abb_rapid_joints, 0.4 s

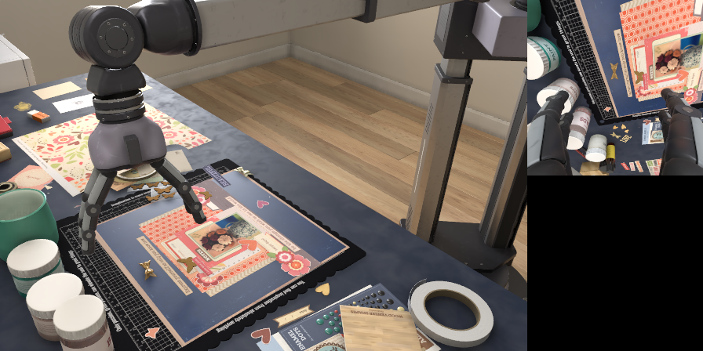R joints 49 275 275 11 -88 -170, 774 -747 103, 17 10 -98, -52 85 0, 126, tips 18 -74 147, 18 74 147, -18 74 147, -18 -74 147. Torso joints 755. Camera 1282 -530 517, -84 -9 -54, -10 99 0
MoveAbsJ [48.5,275.0,275.0,11.0,-87.9,-170.0], vmax, fine, tool0;
g_MoveTo 126.1;
Set_thumb [18.4,-74.3,146.8];
Set_index [18.4,73.7,146.6];
Set_middle [-18.4,74.3,146.7];
Set_ring [-18.4,-74.3,146.7];
Set_torso [754.7];

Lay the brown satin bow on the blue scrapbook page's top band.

Stop;
